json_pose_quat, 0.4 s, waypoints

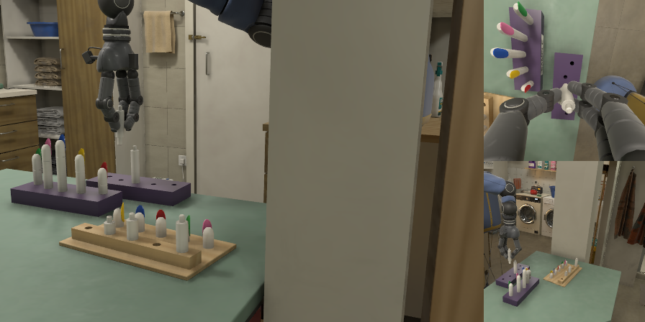R 715 -278 172, 1 -1 -100, -98 -19 -1, 6, tips 0 -15 176, 15 14 178, -15 14 178. Camera 1543 559 341, -83 -51 -22, -53 85 2
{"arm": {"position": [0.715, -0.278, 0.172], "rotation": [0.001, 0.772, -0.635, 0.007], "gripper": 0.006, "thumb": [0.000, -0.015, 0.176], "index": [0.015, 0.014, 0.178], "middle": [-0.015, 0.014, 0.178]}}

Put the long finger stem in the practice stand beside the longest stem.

{"arm": {"position": [0.716, -0.279, 0.103], "rotation": [0.002, 0.772, -0.636, 0.006], "gripper": 0.000, "thumb": [0.000, -0.008, 0.173], "index": [0.015, 0.008, 0.175], "middle": [-0.015, 0.009, 0.176]}}
